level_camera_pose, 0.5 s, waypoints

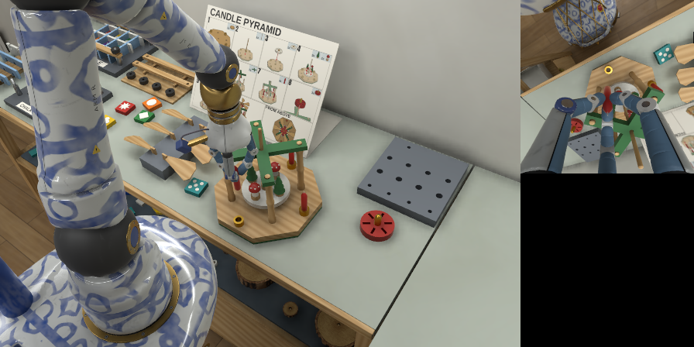R -105 686 661, 0 100 -1, 5 1 100, 9, tips 0 -12 145, 11 6 145, -11 6 145. Base. Camera 879, -6 72 69, 100 8 0
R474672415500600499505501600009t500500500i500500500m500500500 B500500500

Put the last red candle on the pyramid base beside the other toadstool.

R471692415500600500487500599000t500511494i485492491m515492491
